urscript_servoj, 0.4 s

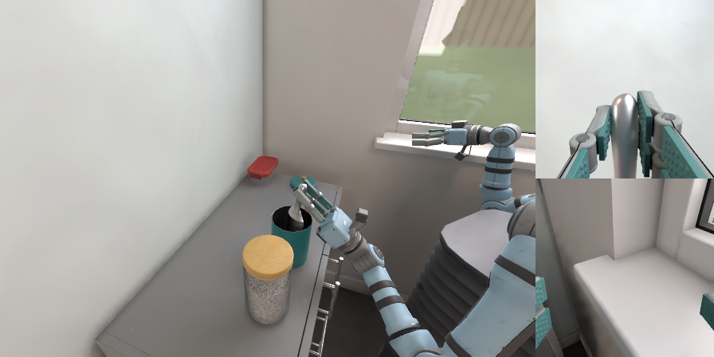R joints 34 2 132 13 -93 -2, 527 -171 227, 93 20 -30, 21 -98 0, 120. L joints -12 30 117 -99 -54 -81, 388 431 215, 59 51 63, 69 -72 -6, 21. Torso joints 229. Camera -19 711 542, 78 -36 -51, -41 -91 1
servoj([0.5936, 0.0368, 2.3013, 0.2334, -1.6265, -0.0282]) # right
rq_move(0) # right
servoj([-0.2021, 0.5170, 2.0506, -1.7349, -0.9487, -1.4147]) # left
rq_move(211) # left
set_torso([0.229])

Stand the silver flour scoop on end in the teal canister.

servoj([0.5946, 0.0266, 2.2965, 0.2254, -1.6252, -0.0371]) # right
servoj([-0.2156, 0.4674, 1.9736, -1.8596, -0.9486, -1.3052]) # left
rq_move(255) # left
